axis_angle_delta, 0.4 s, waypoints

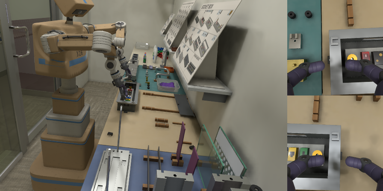R 439 -183 99, 48 0 -88, -1 -100 0, 33, tips 0 -25 130, 0 24 131. L 439 183 100, 48 0 -88, -1 -100 0, 32, tips 0 24 130, 0 -24 131. Base. Camera 503 -1314 627, 3 91 -40, 99 2 12

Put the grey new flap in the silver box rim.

right position: -1.2 -0.7 4.2; rotation: 0.43 0.21 -0.88 21.7; gripper: 3.3; thumb: 0.0 0.0 0.0; index: 0.0 0.0 0.0
left position: -1.9 4.4 3.1; rotation: -0.61 0.05 0.79 13.2; gripper: 1.9; thumb: 0.0 -0.6 0.0; index: 0.0 0.8 0.0
base: 0.0 0.0 0.0
